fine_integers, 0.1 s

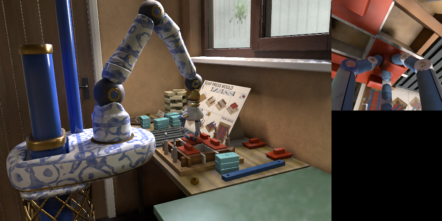R 429 83 72, 2 12 -99, -1 99 12, 20, tips 0 -17 146, 17 10 146, -15 8 146. Base. Camera -98 -1037 468, 33 92 -21, 94 -35 -4
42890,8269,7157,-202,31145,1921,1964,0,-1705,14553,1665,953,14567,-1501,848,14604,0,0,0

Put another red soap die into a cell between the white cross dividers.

42898,8276,6734,-194,31134,1922,505,0,-648,14075,87,215,13766,81,-31,13724,0,7,1
